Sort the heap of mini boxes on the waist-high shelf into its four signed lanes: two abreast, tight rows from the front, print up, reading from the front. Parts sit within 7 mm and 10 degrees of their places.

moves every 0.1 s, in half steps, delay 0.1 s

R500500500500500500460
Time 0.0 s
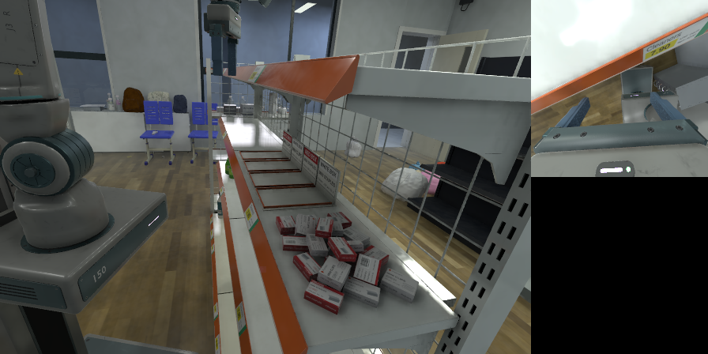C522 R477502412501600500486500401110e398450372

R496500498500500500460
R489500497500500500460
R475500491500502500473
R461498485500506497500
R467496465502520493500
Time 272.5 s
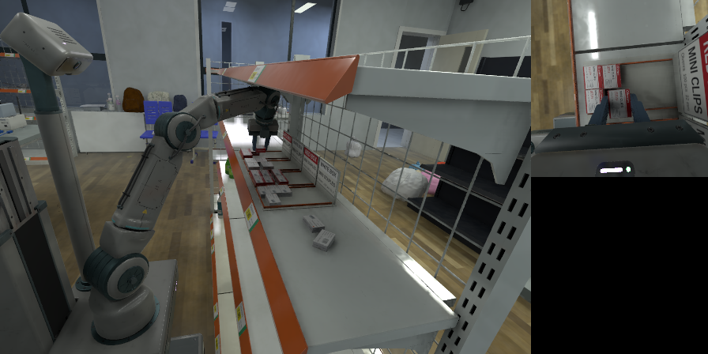C522 R499572501493592538598500520037e444539418

R501500499
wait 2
R500506500501500499500
R500512500500500497500
R497516500
R499516501
R498514504
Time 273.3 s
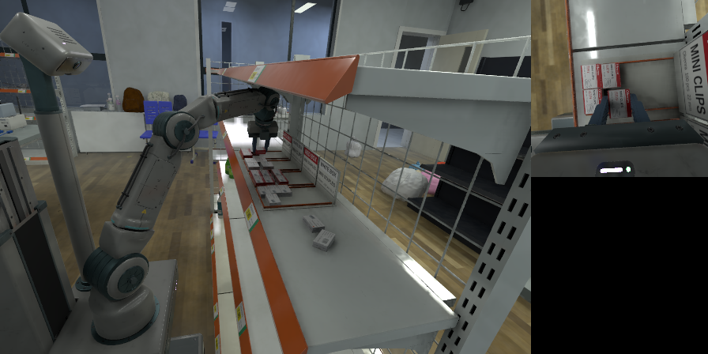C522 R499575501494592538598498520037e442538417

R498512507
R498512507
R500510503
R500508500
R499508499
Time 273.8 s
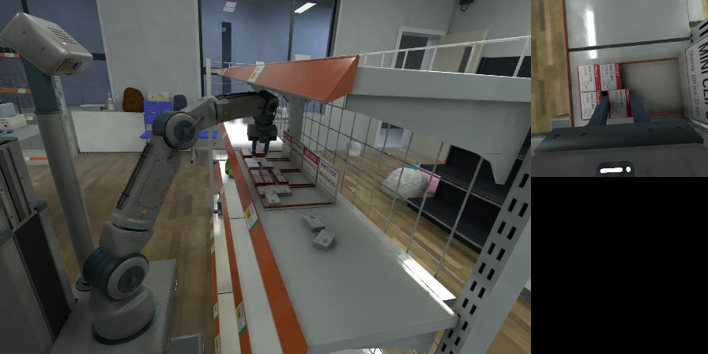C522 R499578502494592538598498520037e442538418

R499506499
R500504497
R501502499
hold
hold
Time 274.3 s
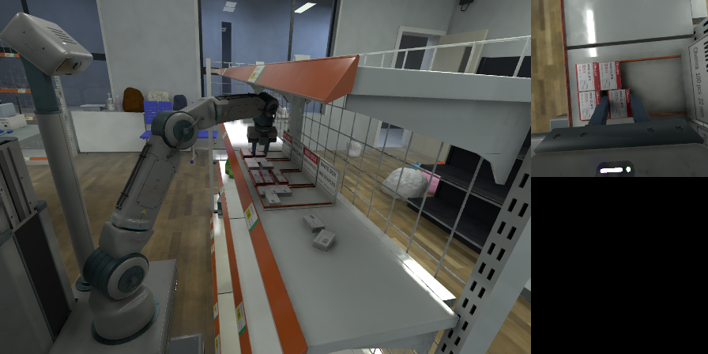C522 R499579502494592538598498520037e442538417

hold
R500500500500500500510
R500500500500500500505
hold
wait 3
R499484499
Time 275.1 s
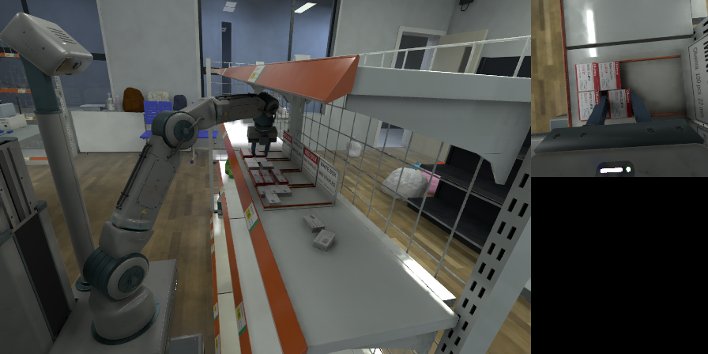C522 R499579502494592538598498520042e442538417

R500468497
R505464487502500496500
R512472472502502487500
R523474440503504475500
R533478410504508463500
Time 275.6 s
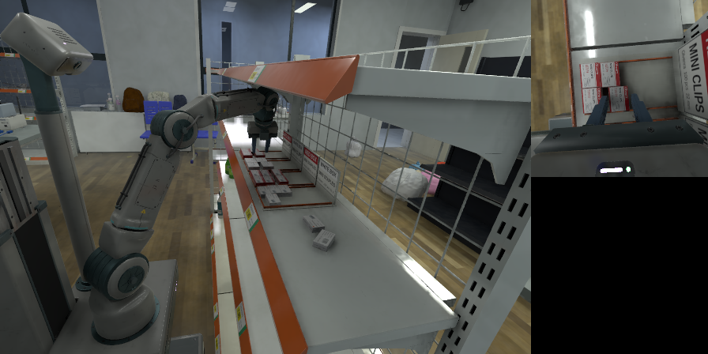C522 R500573499497592538598495520042e441537415

R544482384501510455500
R547486369498510452500
R545492362492506460500
R544496358486506471500
R545502360482506481500
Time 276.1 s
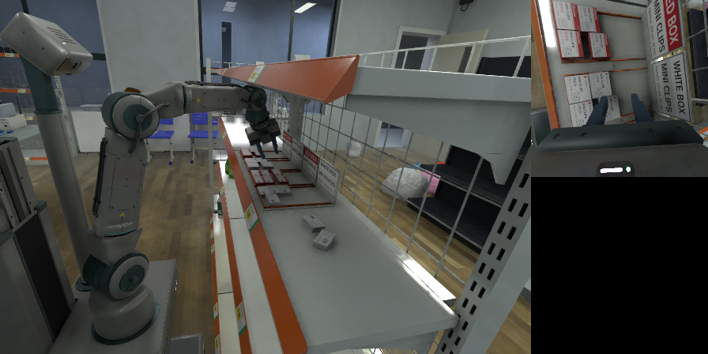C522 R510569470532587537591460514042e426525390

R543502359478506485500
R538504358476504490500
R538504358473504492500
R540504357472506494500
R540502357469506494500
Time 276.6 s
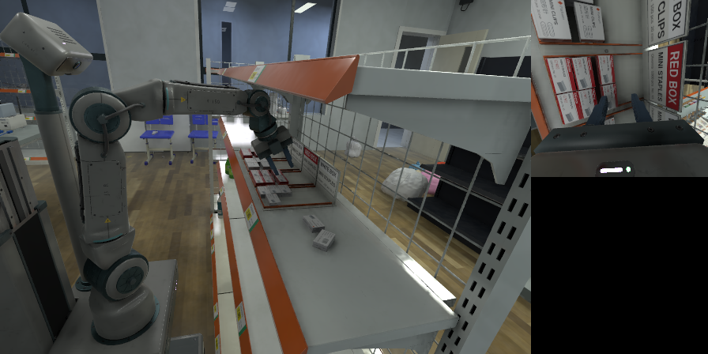C522 R521570434545587520586452518042e420523377

R537506357466506499500
R536508355463506508500
R533510358460506519500
R530510361457508530500
R522510379458510540500e576514568
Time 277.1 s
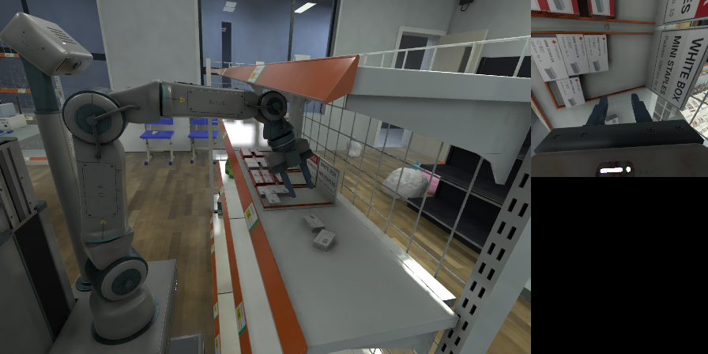C522 R530572393539591487589466529042e425524379

R513508404462510544500e586522573
R507504441474506533500e567520555
R504502466485504519500
R500500486494502508500
hold
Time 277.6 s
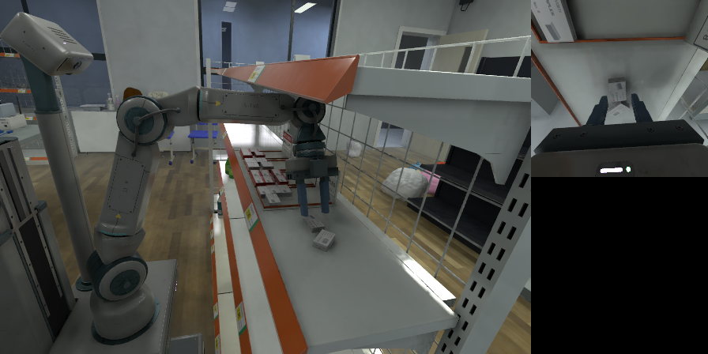C522 R533573375513593464596497528042e438527390

hold
hold
R501500501
hold
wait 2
R500506500
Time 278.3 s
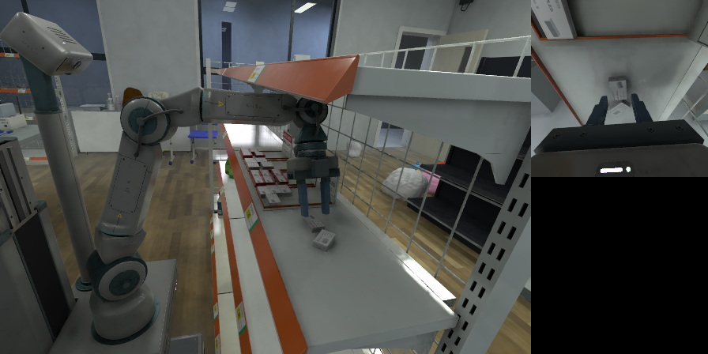C522 R533573375512592464596499527042e439527390

R500514500
R500524500499498501500
R500530500
R500526500
R500518500
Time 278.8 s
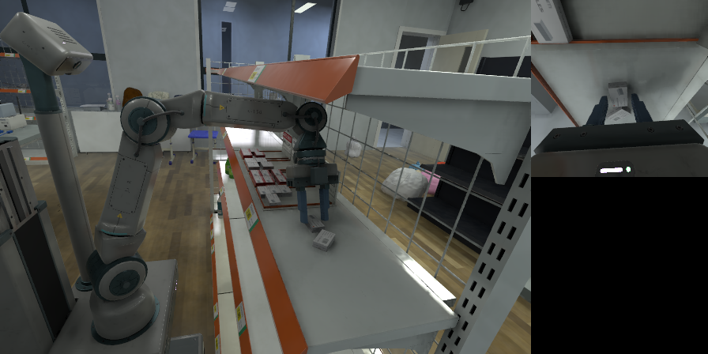C522 R533578375511592463596500528042e439527390

R500508500
hold
hold
R500500500500500500480
hold
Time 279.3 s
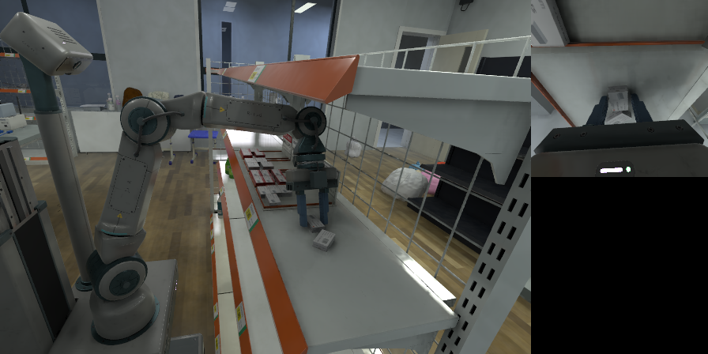C522 R533580375511592463596500528040e439527390

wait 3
R500500500500500500490
hold
hold
R500492500
R497482500500502497500
R487472507506508489500
R476468515513516476500
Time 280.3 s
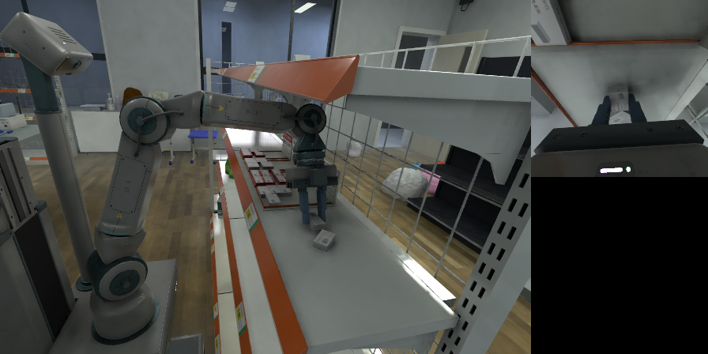C522 R533578375512592463596498527030e438527390

R464474526525534462500
R461482532536552454500
R464488535548568454500
R471490533556576457500
R479490534562582466500
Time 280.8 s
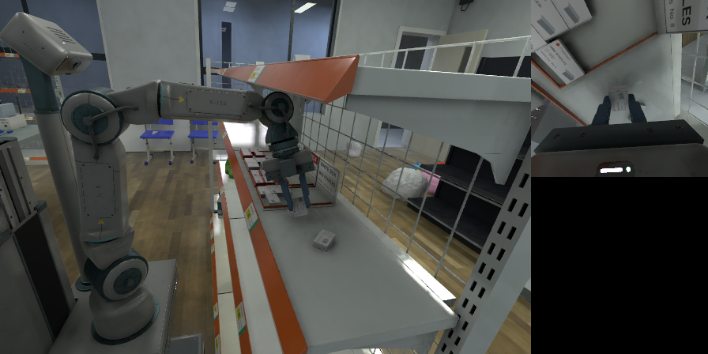C522 R524572383536592483588461472030e418523371

R484490532564582475500
R489492532567582483500
R494492531567584489500
R495492530568584499500
R498494530566582506500
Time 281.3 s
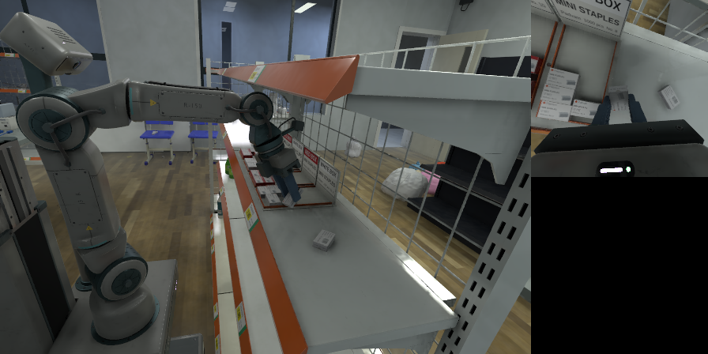C522 R521570390545589503541482411030e411523364

R501496527566582514500
R504498530566582520500
R505502528562582530500
R502504526559580538500
R502508526553580546500
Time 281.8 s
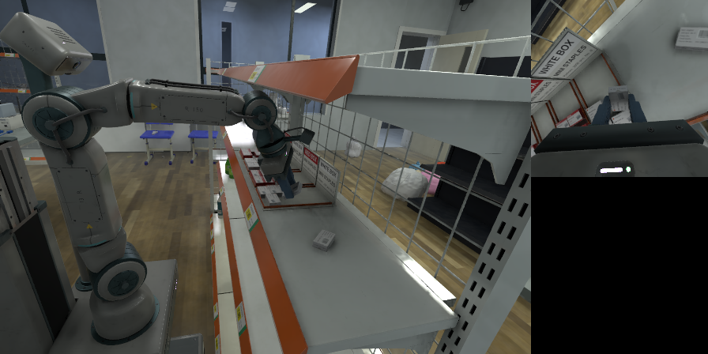C522 R521570398538589525461540417030e413523368

R502510526547578552500
R501514524537574562500
R497514520527566568500
R494510514514550567500
R493508510506532558500
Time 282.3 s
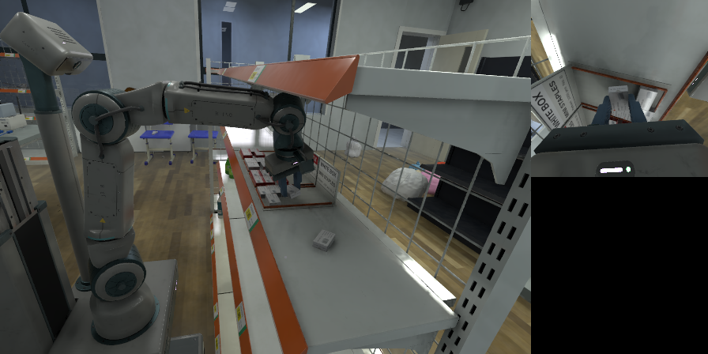C522 R521573404512592536409524467030e425523377

R494506506501518541500e559516541
R497504503500510523500
R497500503500504508500
R499498499500502503500
hold
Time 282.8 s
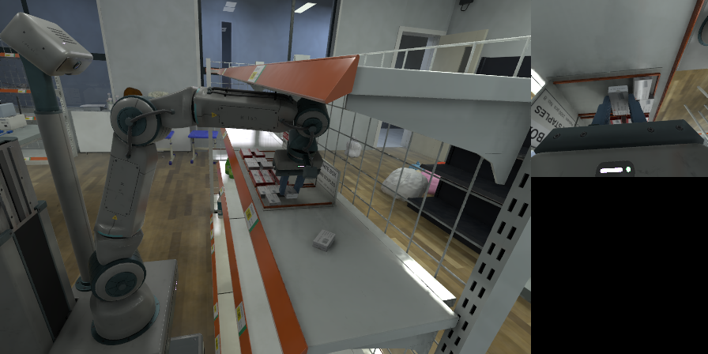C522 R520574405492593537402500479030e437526385

R500500500
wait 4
R501504499
R501510499501500499500
R501514499
R500514500
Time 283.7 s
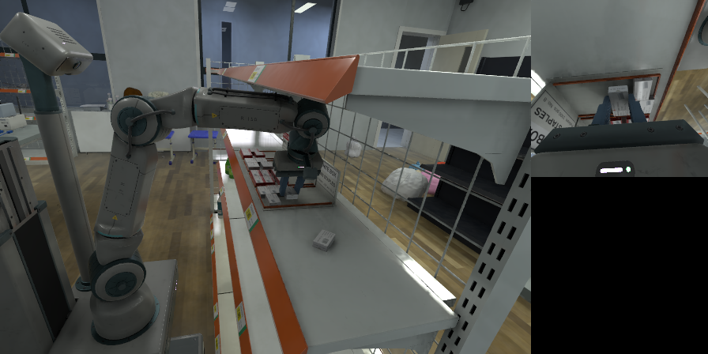C522 R520575405492593537402500479030e437526385

R501512504
R500508506
R498506504
R499506501
R499508501
